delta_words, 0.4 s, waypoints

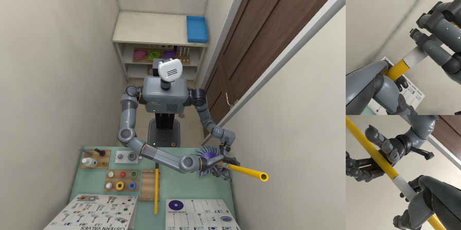R 327 720 56, 78 0 -62, 62 0 78, 45, tips 16 16 124, 26 78 125, 6 78 125, -15 78 121. L 276 842 72, -81 21 -55, -57 -9 82, 47, tips 18 4 124, 25 -60 123, 6 -60 120, -14 -59 118. Base. Camera 2051, 6 90 44, 100 -6 0

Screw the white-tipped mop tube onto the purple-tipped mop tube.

R right 0 close 1t500500500i500499499m500500500r500499500 L right 0 close 16t499506499i498524487m500522484r502522485
